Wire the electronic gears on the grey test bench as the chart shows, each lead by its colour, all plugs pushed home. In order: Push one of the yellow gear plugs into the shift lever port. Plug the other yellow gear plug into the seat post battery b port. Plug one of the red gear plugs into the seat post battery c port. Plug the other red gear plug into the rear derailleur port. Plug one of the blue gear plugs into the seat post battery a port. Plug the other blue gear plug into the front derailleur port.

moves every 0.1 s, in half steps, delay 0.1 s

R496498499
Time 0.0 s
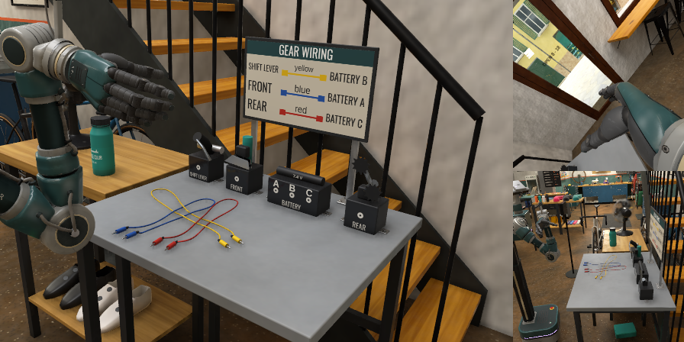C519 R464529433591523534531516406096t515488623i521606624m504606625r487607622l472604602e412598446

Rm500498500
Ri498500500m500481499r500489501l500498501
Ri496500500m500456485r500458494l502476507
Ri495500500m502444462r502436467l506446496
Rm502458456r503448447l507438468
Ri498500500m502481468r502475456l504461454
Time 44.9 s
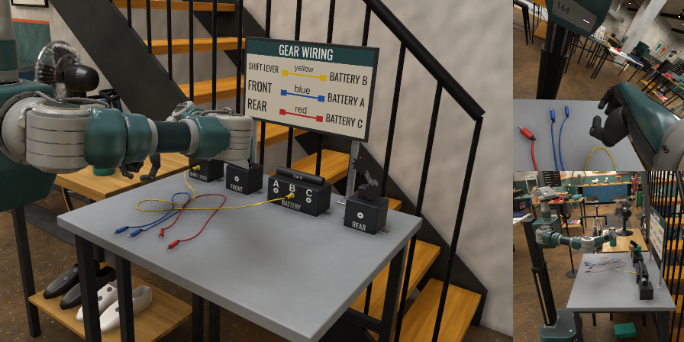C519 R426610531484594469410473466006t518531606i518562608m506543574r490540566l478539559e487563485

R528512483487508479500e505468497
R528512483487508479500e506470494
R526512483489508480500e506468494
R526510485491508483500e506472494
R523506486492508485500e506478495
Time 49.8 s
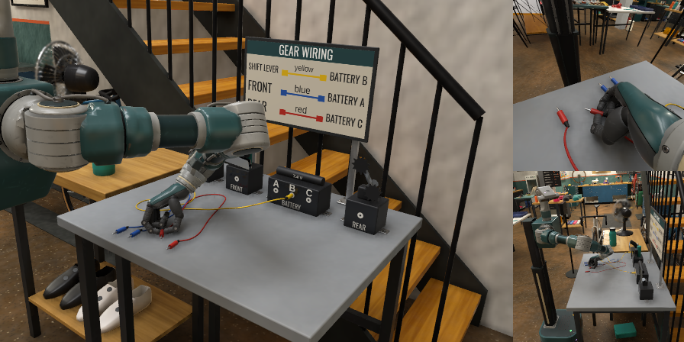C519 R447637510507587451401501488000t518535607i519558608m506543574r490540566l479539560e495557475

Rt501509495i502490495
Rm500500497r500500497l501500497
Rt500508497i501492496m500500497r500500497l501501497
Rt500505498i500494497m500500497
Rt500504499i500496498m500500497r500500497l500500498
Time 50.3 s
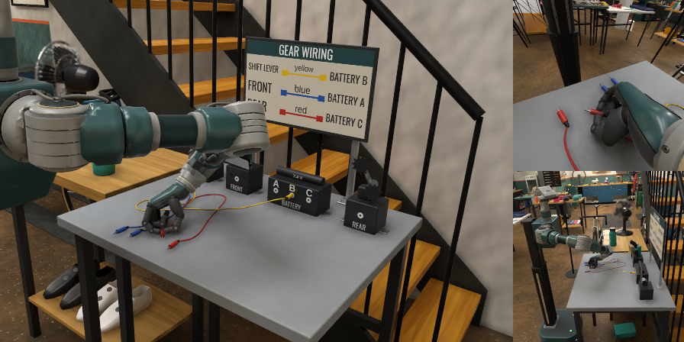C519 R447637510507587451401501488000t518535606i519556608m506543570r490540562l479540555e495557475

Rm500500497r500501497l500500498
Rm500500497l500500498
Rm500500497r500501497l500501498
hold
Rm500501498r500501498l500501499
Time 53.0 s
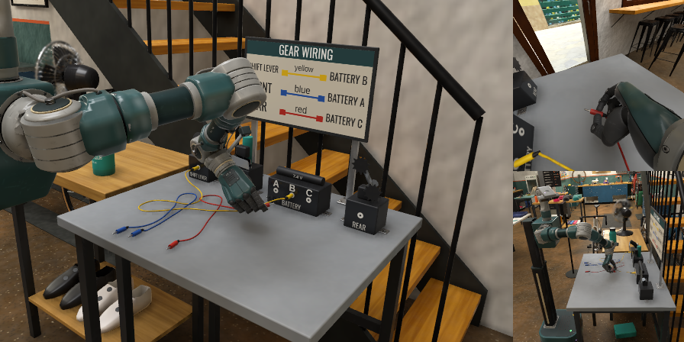C519 R514621525560577521533500406000t518536606i519556608m507545563r490543556l478542551e493537476

R570516530495434509500e550540419
R564514530490436512500e542542423
R549512530488446513500e527532446
R535510529486460512500e514526469
R523504528491476508500e505522491
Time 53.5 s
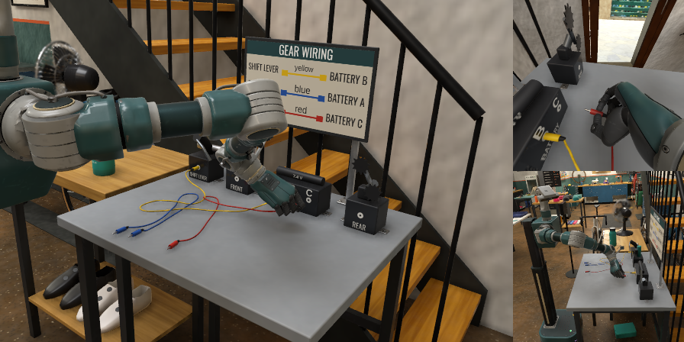C519 R531625534534585540576500435000t518536606i519556608m507545563r490543556l478542551e502546460

R516500524t501508496i501492495
R511498518t501507497i501493496
R505500512t500504498i500495497
hold
R499498502m500500501
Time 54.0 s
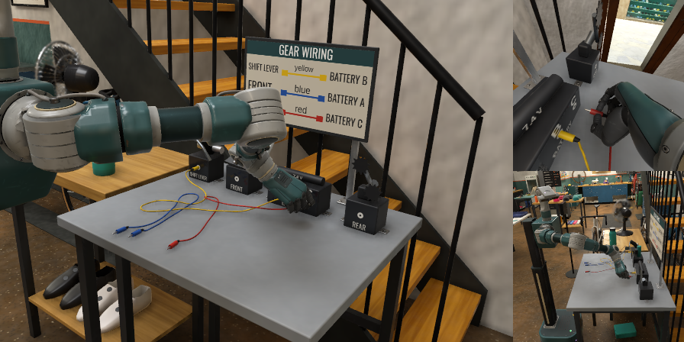C519 R534626539529587539580500441000t518535606i519556608m507545562r490543556l478542551e502547462

R498498499i501496498l501499501
hold
hold
hold
hold
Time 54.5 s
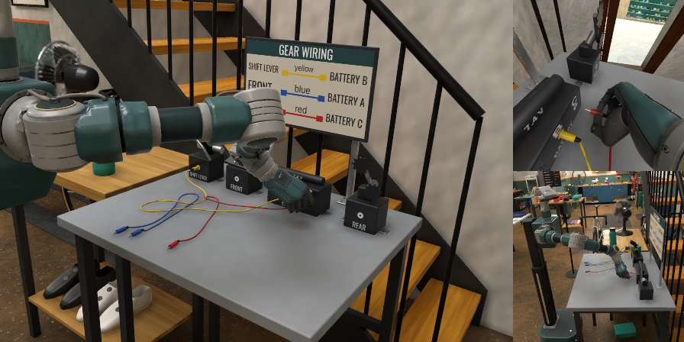C519 R534626539529587540580500441000t518535606i519556608m507545563r490543556l478541552e502547462

hold
R504500507498498501500
R510502514498496501500
R510502516
R507500512500498500500
R503498509
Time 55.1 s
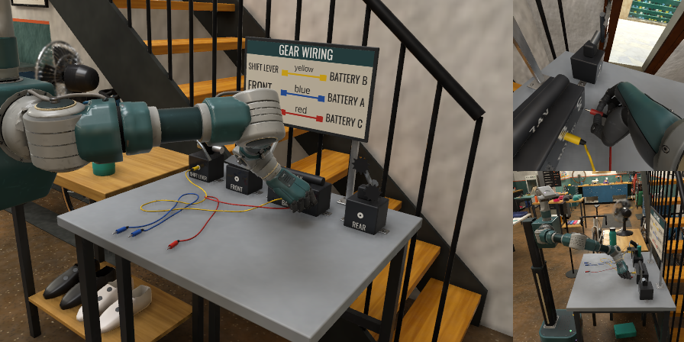C519 R537627542528588539582500442000t518535606i519556608m507545563r490543556l478541552e501548464

R502498507
R501498504
R501498504
R501498504
R501498504
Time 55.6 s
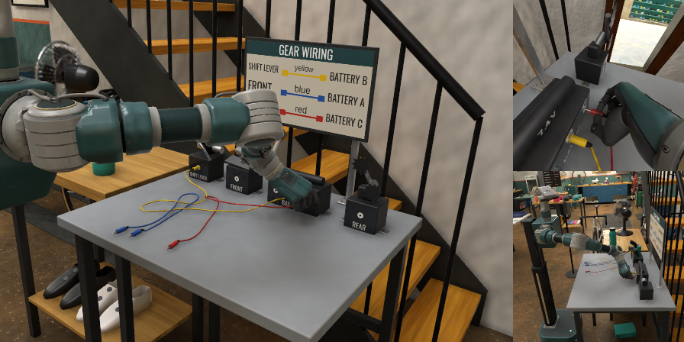C519 R538626543528588539582500442000t518535606i519556608m507545563r490543556l478541552e500549465

hold
Ri501495497
Rt501505498i501494497
Rt501506497i501493496
Rt502509496i502491495
R499498504500502500500t503516491i504485490m500499501r500500501
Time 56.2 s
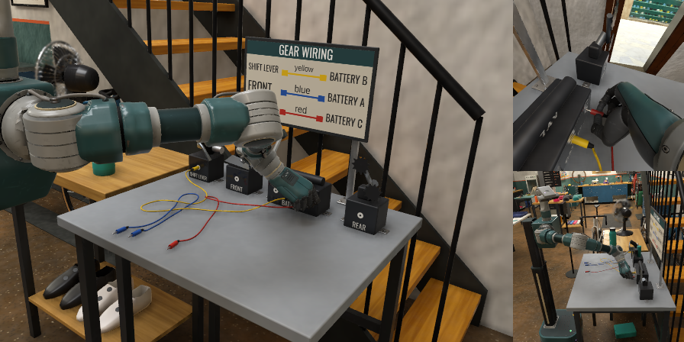C519 R538626544528588539582500443000t517535606i519556608m507545563r490543556l478541552e500549466

R502498507500504500500t504524484i505478483
R501496511i504478482m500499500
R503496509500504500500m500500499r500500499l500500499
R504498507i506477482
R505496510501504498500m500501499
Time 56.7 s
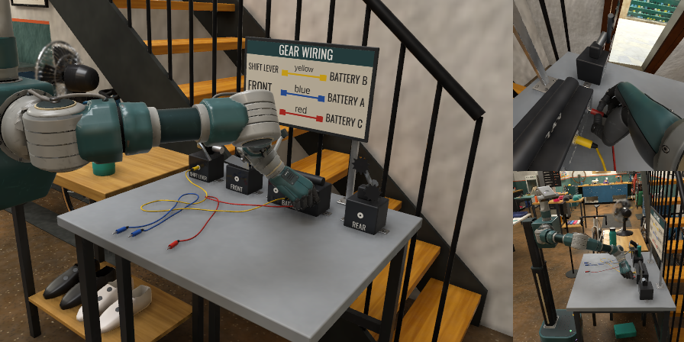C519 R539626545528588538580500440000t517536606i519556608m507544563r490543557l478541551e499550468

R507496512
R507496512500504500500
R508496515500504500500
R510496516
R508498515501504498500
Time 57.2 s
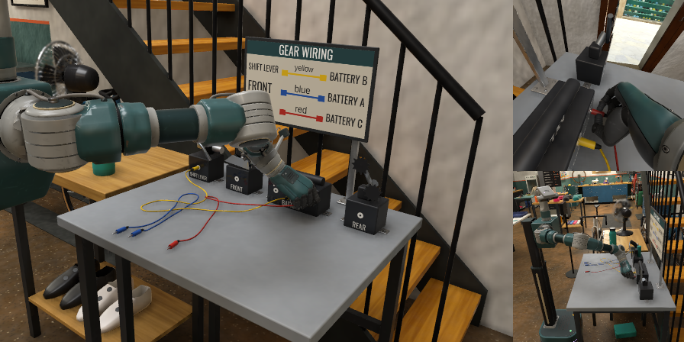C519 R540626547530588537578500438000t516537606i518556608m507545563r490543556l478541551e498551471

R506496514
hold
hold
R504498507502498501500t505521486i505478483l500501500
R501498502500496500500t505518489i504481487
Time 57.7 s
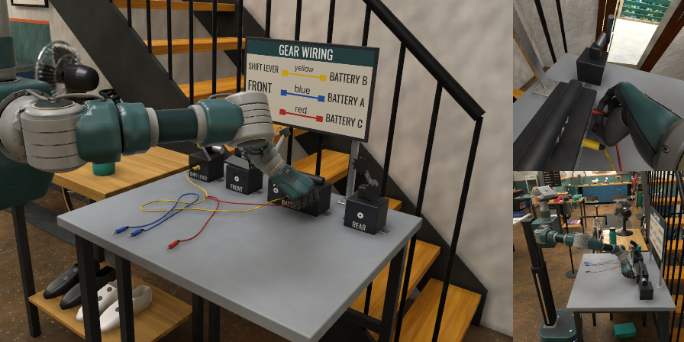C519 R540626547531588537577499436000t515537605i518556609m507545563r490543556l478541551e497551471

R501498498500494500500t505515491i504484489
R497498495500494500500t504513492i503485490
R495498494500496500500t504512493i503487491
R495498494500496500500t503511494i503488492
Rt502509495i502490494
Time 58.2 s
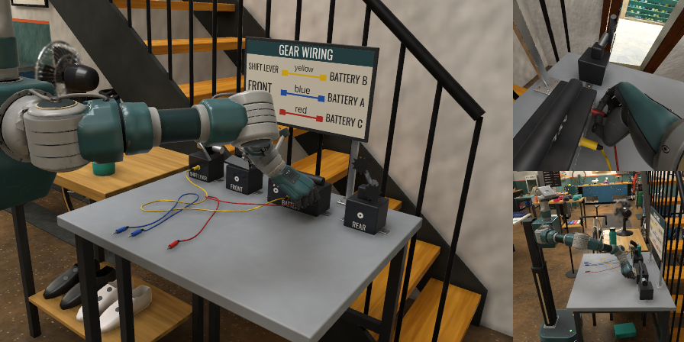C519 R540626546529588538580500440000t516536606i518556608m507545563r490543556l478542551e499550469

Rt501505497i501494496r499501499
Rt501504498i501495497
hold
Rt500504498i501496498
R495498496t500502499i500499499
R495498494t500499500i500501500
R494498492i500501500
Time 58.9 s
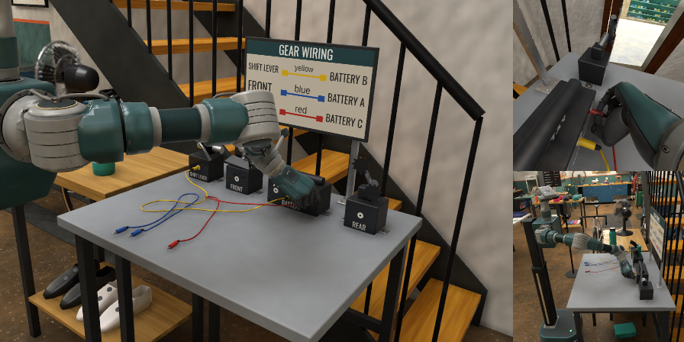C519 R539626546528588538580500441000t517535606i519556608m507545563r489543555l478542551e499549468

R492498491t500498500i500502500
R489494488t500498500i500503500
R486490483501502498500t499496501i499504500
R482484482509514492500t499497500i499504500m500499502r500499502l500499501
R479480481514528488500t500499500m500499506r501498505l501497503
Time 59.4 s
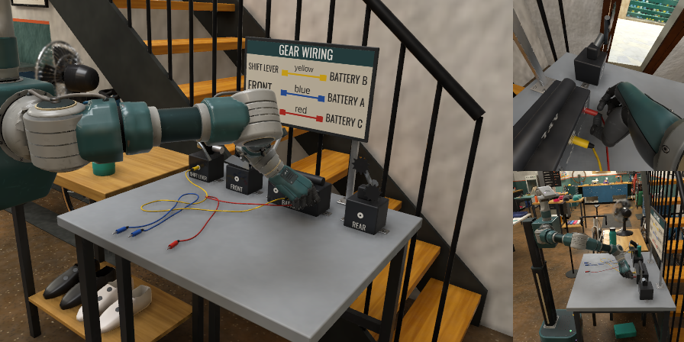C519 R537625542530587538579499439006t517531607i518560608m507545563r489543555l478542551e500548465

R467474477515542486500m500498507r500499504l501499503
R456472474510554486500t501501500m500499507r500498506l501499505
R444476470507560490500m500500506r500500504l501499504
R440478469504562493500l500499502
R438482469501562496500i500500499r500500502l500500502e473506546
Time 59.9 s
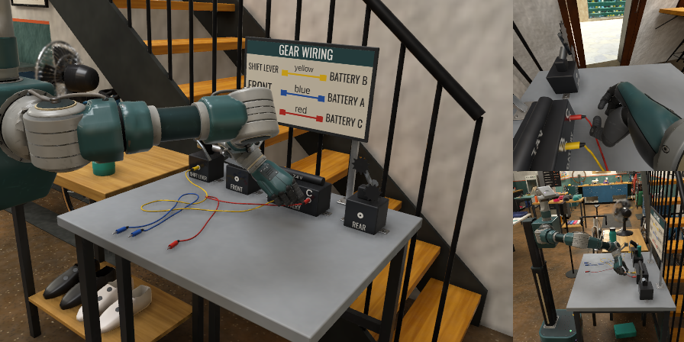C519 R528618535555579528545500411006t517531606i518562608m507543573r490541563l479539557e497549472

R436486470499562498500r500500502l500500502
R433490473498562499500
R433494473498562499500r500500502
R435494474500562500500r500499501l501500501
R434494476500562500500
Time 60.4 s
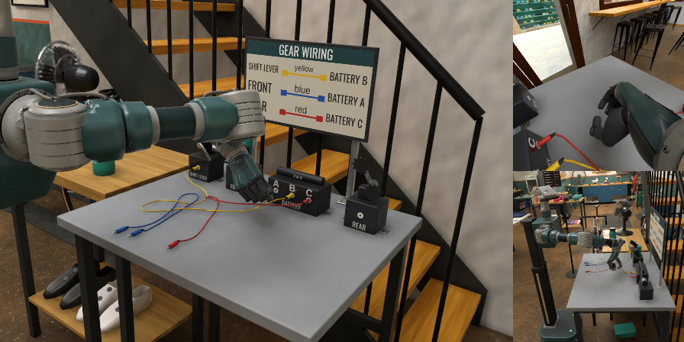C519 R512615526563577494490500400007t518532606i518562608m507544574r490541565l478539559e490550483

R432496475500562500500
R432498475500562500500e477480527
R434502476499562502500e485488516
R436502478499562502500
R436504476499562502500
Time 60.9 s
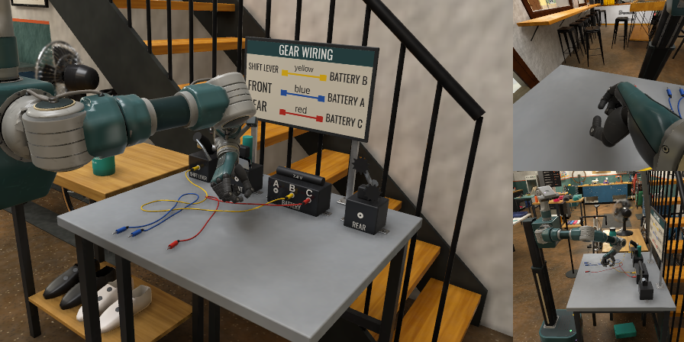C519 R494615519551577461439501421007t518532606i518562608m507544574r490540566l479539559e486546487

R434506476500562500500
R435510474500562500500
R434512476502564501500
R436514476501564502500
R437516474499562502500
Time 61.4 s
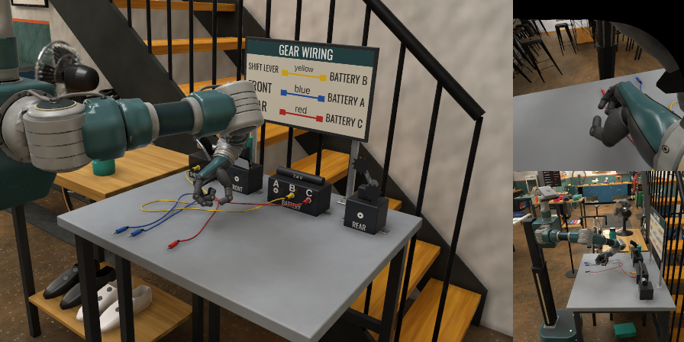C519 R477617512523577440406501466007t518532606i518562608m507544574r490540566l479539559e493549478

R439522473502562501500
R443524474506564500500
R453526477513564500500
R466526481517560499500e534500408
R479522485520550496500
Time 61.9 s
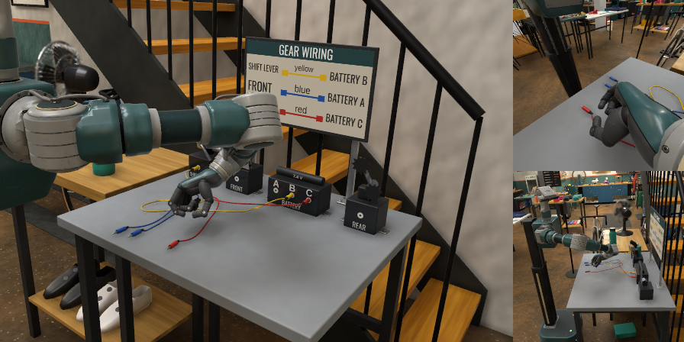C519 R463623505492579439401502516007t518532606i518562608m507544574r490540566l479539559e502550463

R490516493521538494500
R495508496514522496500
R496502499
R496500501502502501500
R498500501
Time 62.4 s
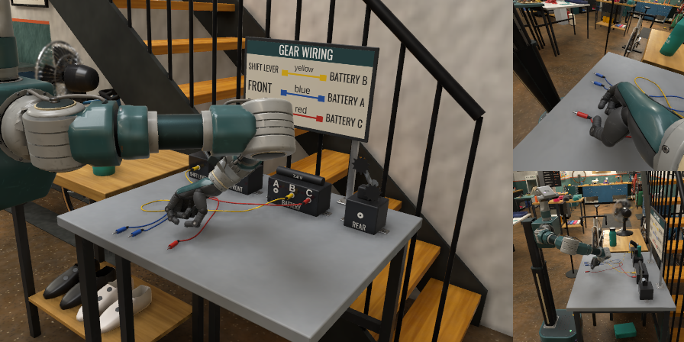C519 R460627504479586454410501543007t518532606i518562608m507544574r490540566l479539559e506549448

R497500497
R493508483
R487520469
R483528459500502500500
R483530461
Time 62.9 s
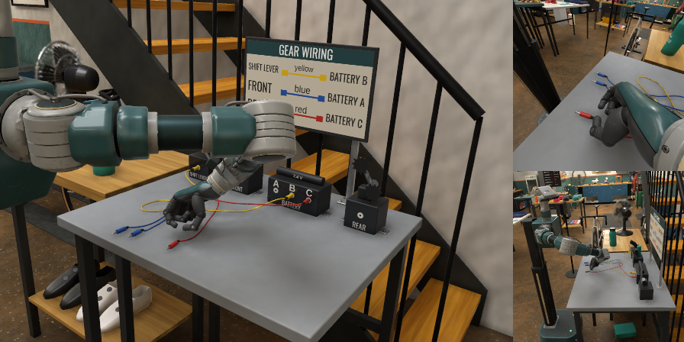C519 R458630500478587455410500544007t518532606i518562608m507544574r490540566l479539559e507551444

R488526478
R494522492
R498518499
R498514501
hold
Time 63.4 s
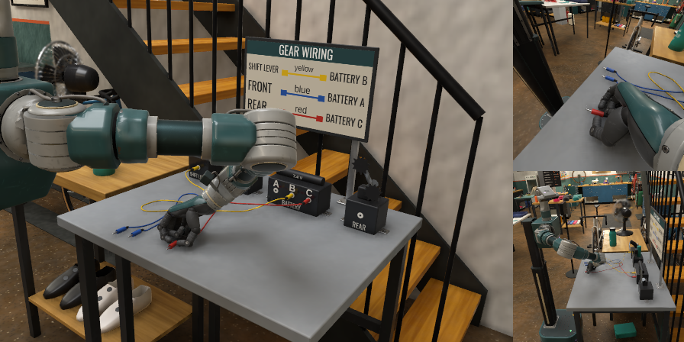C519 R456637496478587455410500544007t518532606i518562608m507544574r490540566l479539559e507554443

R496502499
hold
hold
Rt499505500i500496500
hold
Ri500496500
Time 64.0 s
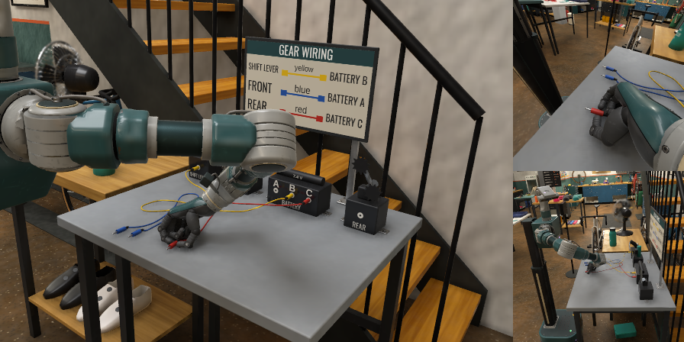C519 R456637496478587455410500544002t518535606i518560607m507544574r490540566l479539559e507554443

Ri501496500
Rt500497500i500499500
Rt500501499i501497499m500500499r500500499l500500499
Rt500504497i501495497m500500497r500500497l500500497
Rt500508496i501493496
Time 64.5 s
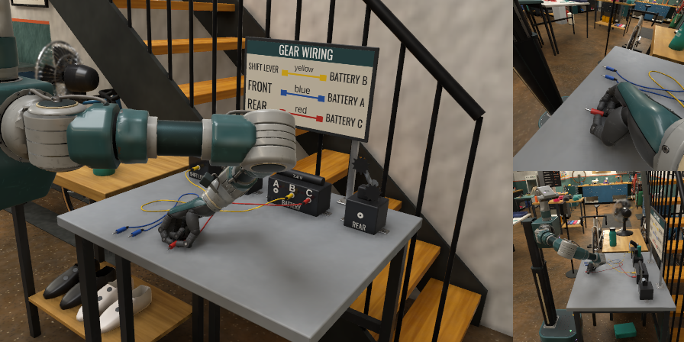C519 R456637496478587455410500544000t518535605i519557607m507544573r490540565l479539558e507554443

Rt500505497i500495497m500500497r500500497
Rt500503499i500496499m500500497r500500497l501501498
R498500499t500502500i500497500m500500497l501501498
Rm500500497r500500497l501501498
Rt501504499i501496499m500500497r500500497l500500498
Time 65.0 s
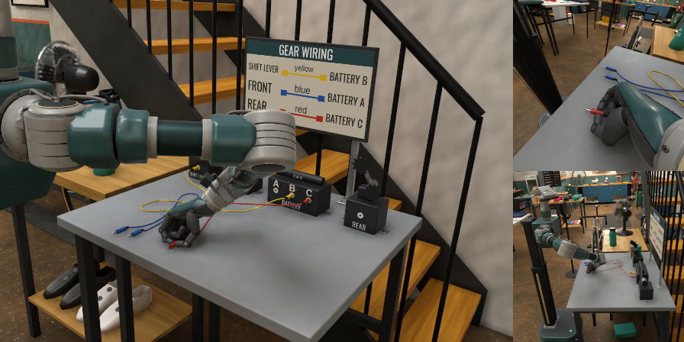C519 R456637496478587455410500544000t518536606i519556607m507544568r490540561l479540555e507554443

R498494499t501506498i501495498m500500497l500500498
R501482498t501507497i501494497m500500497r500501497l500500498
R511466499496494501500t501505497i501495497m500500497l500501498
R523456501488480505500t500503498i500497498m500501498
R539454503483464507500r499501499
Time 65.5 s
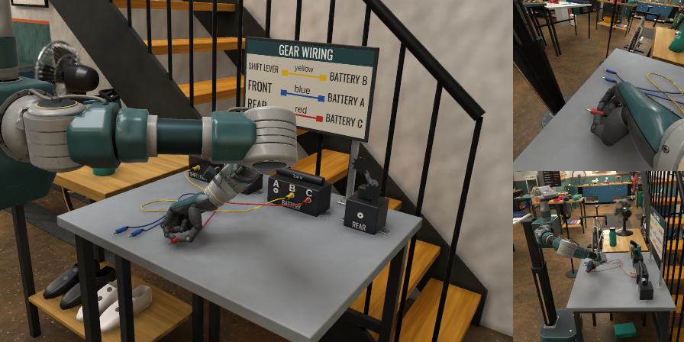C519 R459631495480585451408500538000t518536606i519556607m507544563r490541557l479541552e506551444

R553458504481450507500r499502499
R563466505484442504500t500505498i501496498
R568472504489438501500t500506497i501495497
R570478503494438498500t501507497i501494496e478488566
R573484501497438497500i501493496
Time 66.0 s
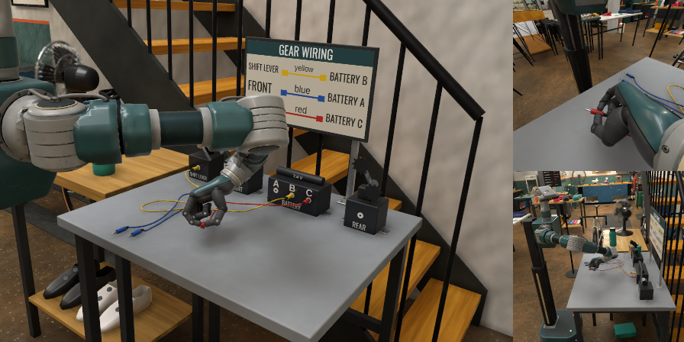C519 R478622496507578437401500489000t518536605i519556607m507545563r490543556l478541551e502549461

R573488501499438498500t501508496
R573492501499438498500t501509496i502491496
R574494504501438498500
R574494504500438500500
R576496504500438500500
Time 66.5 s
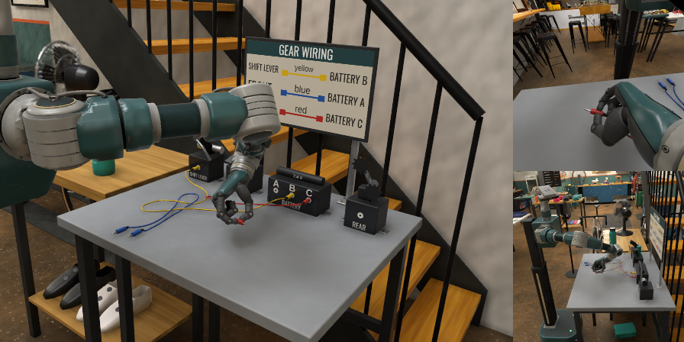C519 R500620497539577451422500438000t518536606i520556608m507545563r490543556l478541551e499546469

R576498504501436498500
R574500506501436498500
R574500506501438498500e499478496
R575502506501438498500
R575502506501438498500
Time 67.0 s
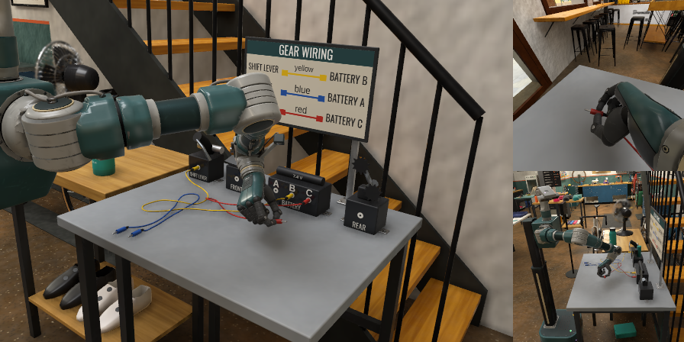C519 R521620500560577480468500405000t518536606i520556608m507545563r490543556l478541551e499541468

R575504506500438500500
R577506509500436500500e520504454
R576506511500436500500e527520433
R574508510502438501500e528532421
R574508512502438501500e525536418
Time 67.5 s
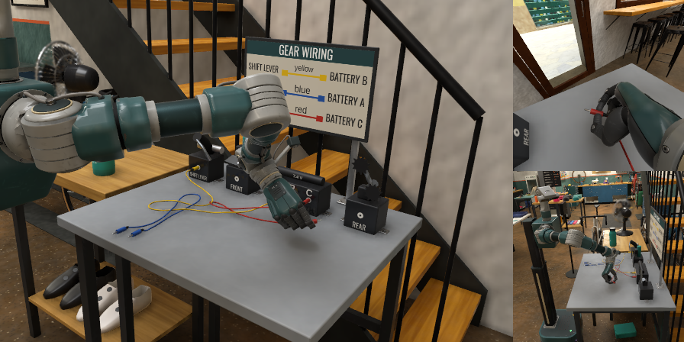C519 R542622504561578515524500403000t518536606i520556608m507545563r490543556l478541551e504543454

R574508516499438502500e520540420
R571510520496438505500
R568510523493438508500
R555508525490444512500
R540508525488454513500
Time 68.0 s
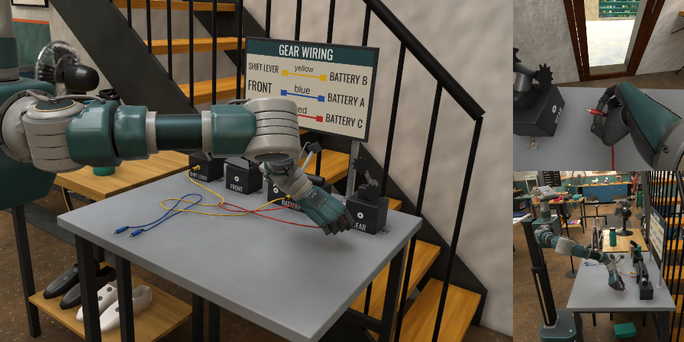C519 R560625510540583538570499429000t518536606i520556608m507545563r490543556l478541551e507547439

R528506525488470511500e500514500
R518502524494486506500e500522513
R513498521t502508496i501493495l500501499e499516516
R508498515t502505498i500495497m500500499e499508518
R503498509t501504498i499496497e498502514
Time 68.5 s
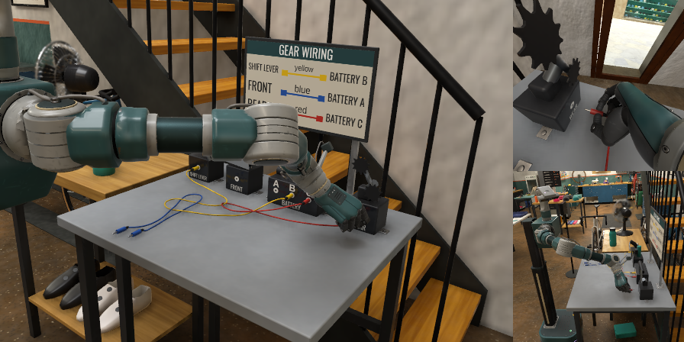C519 R566626516529587538579500439000t519536606i520556608m507545563r490543556l478542551e507550442

Rm499500500l500500501
Rm500500501
hold
hold
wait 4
R504498507498494501500
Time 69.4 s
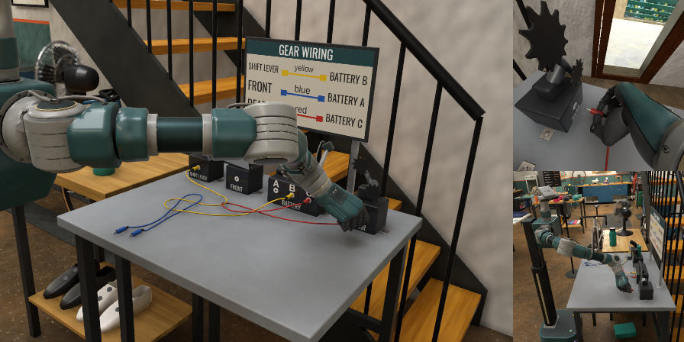C519 R566626516530587539579500439000t519536606i519556608m507545563r489543556l478542551e507550442

R512498516495488503500
R511498518
R507498512
R501498509
R501498504
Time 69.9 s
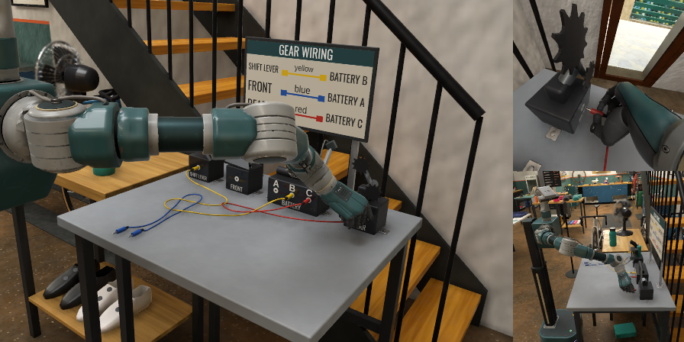C519 R569626520526589538582500443000t519536606i519556608m507545563r489543556l478542551e506550446

R501498504
R501498504
R501498504
R501498504
hold
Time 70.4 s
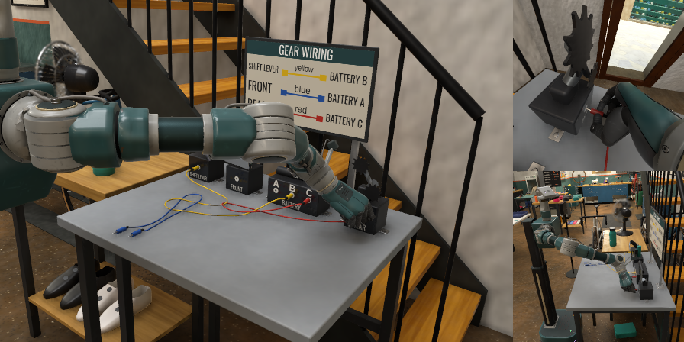C519 R570626521527589538582500443000t518536606i519556607m507545563r489543556l478542551e506551447

Ri501496498
Rt501505498i501495497
Rt501506498i501494497l501500500
Rt501509496i502491495
R499496504t502516491i503485490m500500501r500500501l501499501
R502496507500502500500t503523485i505479484
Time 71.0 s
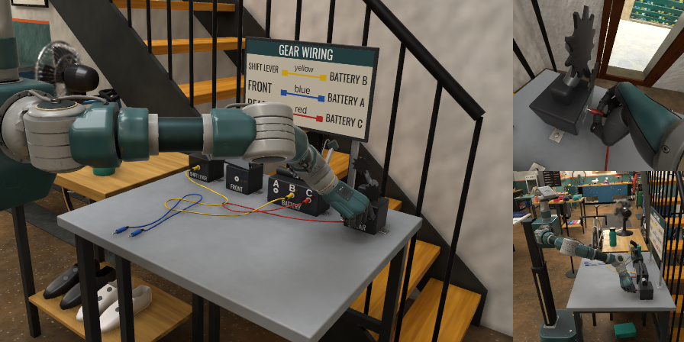C519 R570626521527589538582500443000t518536606i519556608m507545563r490543556l478542551e506551448

R501498509500504500500l500499500
R503498511t504523484i505478483m500500499r500500499l500500499
R503498509500504500500
R503496509
R505496512500504500500
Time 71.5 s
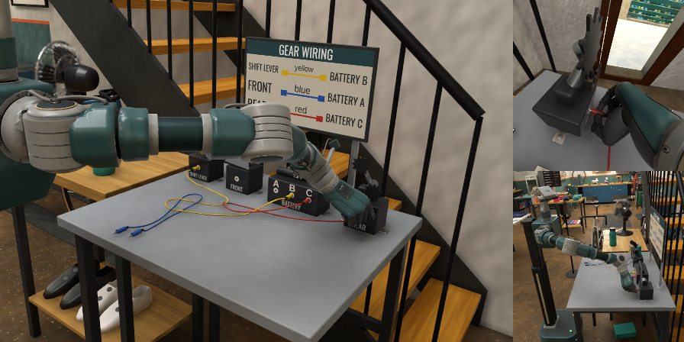C519 R570627523527589537580500441000t517537606i519556608m507545563r490543556l478541551e505552450

R506496514
R506496514501504498500
R505496516
R506496514500504500500
R506496514
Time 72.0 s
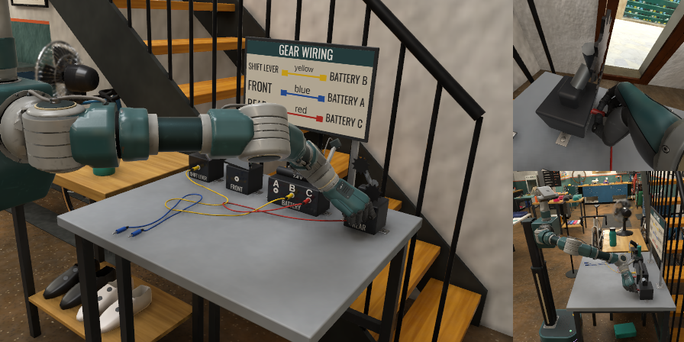C519 R571626524529589536578499438000t516537605i518557608m507545563r490543556l478541551e504553454

R506496514
hold
hold
R504496507500498500500t505519488i505481486r500501499
R501496502500494500500t504516490i504483489
R498496499t504514492i503485491
